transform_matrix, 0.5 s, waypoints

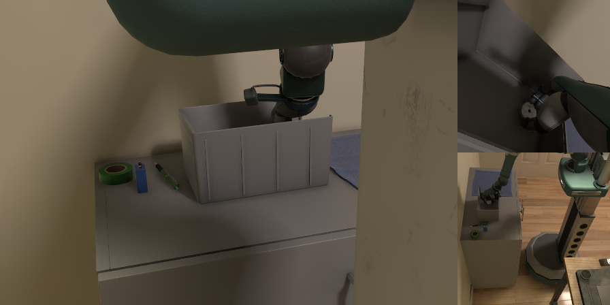R 614 -91 27, -5 0 -100, 98 -17 -5, 30, tips 15 23 124, 22 69 125, 5 67 125. Camera -214 204 382, 91 -21 -36, -24 -97 -5
matrix: 0.172 0.984 -0.047 0.614 0.985 -0.172 -0.003 -0.091 -0.011 -0.046 -0.999 0.027; gripper: 0.030; thumb: 0.015 0.023 0.124; index: 0.022 0.069 0.125; middle: 0.005 0.067 0.125

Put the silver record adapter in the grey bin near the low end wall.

matrix: 0.172 0.984 -0.043 0.613 0.985 -0.172 -0.003 -0.092 -0.011 -0.042 -0.999 0.020; gripper: 0.015; thumb: 0.015 0.029 0.123; index: 0.021 0.064 0.124; middle: 0.004 0.066 0.125
